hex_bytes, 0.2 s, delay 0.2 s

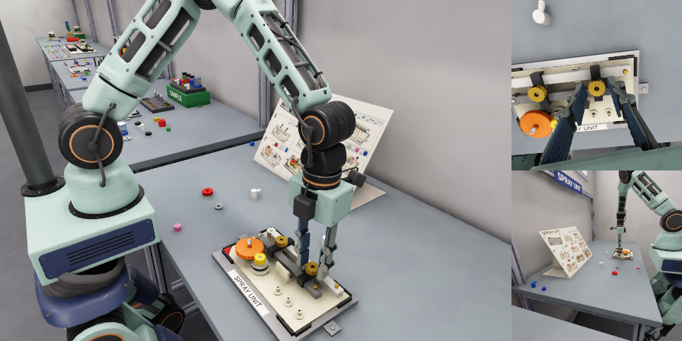R 106 456 477, -1 100 0, 67 0 -74, 37. Base. Camera 525, -1 47 88, 100 1 0

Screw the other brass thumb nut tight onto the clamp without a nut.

8028068067FF8007EFFFF800800800
